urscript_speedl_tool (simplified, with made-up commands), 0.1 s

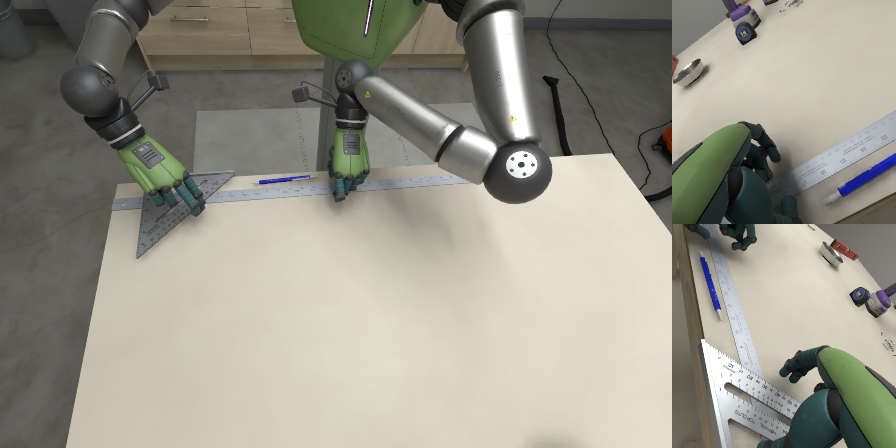R -252 576 385, 0 100 -1, 80 0 -60, 76, tips 15 1 124, 24 92 126, 6 93 125, -10 40 66, -21 39 60. L 54 595 442, -12 99 -2, -16 0 99, 25, tips 16 -19 106, 16 -75 107, 6 -44 75, -10 -40 66, -21 -39 59. Camera 604, 9 86 50, 99 -10 0

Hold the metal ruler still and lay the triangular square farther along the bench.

right: speedl(in_tool([0.005, 0.001, 0.041, 0.00, 0.00, 0.00]), a=5)
right: rq_move(55)
right: set_thumb([0.000, 0.000, 0.000])
right: set_index([0.000, 0.000, 0.000])
right: set_middle([0.000, 0.000, 0.000])
right: set_ring([0.000, 0.000, 0.000])
right: set_little([0.000, 0.000, 0.000])
left: speedl(in_tool([0.005, 0.003, 0.033, 0.00, 0.00, 0.00]), a=5)
left: rq_move(188)
left: set_thumb([0.000, 0.000, 0.000])
left: set_index([0.000, 0.000, 0.000])
left: set_middle([0.000, 0.000, 0.000])
left: set_ring([0.000, 0.000, 0.000])
left: set_little([0.000, 0.000, 0.000])
